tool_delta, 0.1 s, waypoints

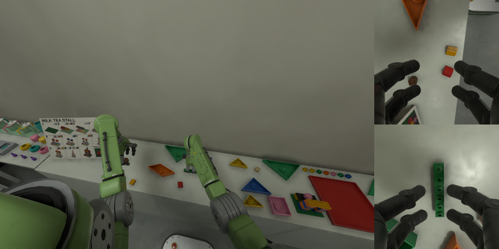R 27 759 391, -1 100 0, -14 0 -99, 25, tips 19 -21 147, 18 20 147, -18 21 147, -18 -21 147. L -318 600 360, 0 100 1, -18 1 -98, 42, tips 19 29 146, 18 -29 146, -18 -29 146, -18 29 147. Base. Camera 816, 0 70 72, 100 0 0

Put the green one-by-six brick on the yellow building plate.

R500504527500500500499t500500500i500501500m500500500r500500500 L500500500500500500499t500500500i500500500m500500500r500500500 B500500500
